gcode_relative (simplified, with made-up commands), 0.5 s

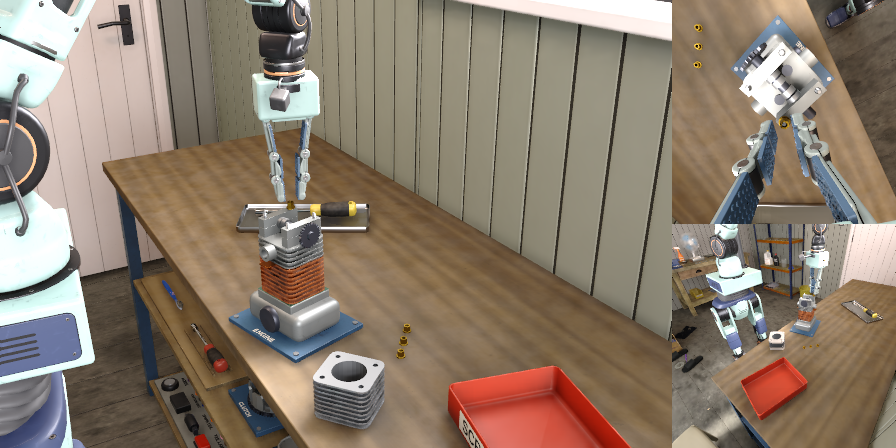R 445 261 239, 0 1 -100, -99 16 1, 20. Base. Camera 97 -823 680, 33 85 -41, 93 -38 -3

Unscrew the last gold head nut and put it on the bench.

G91 G1 X0.2 Y0.2 Z-10.4
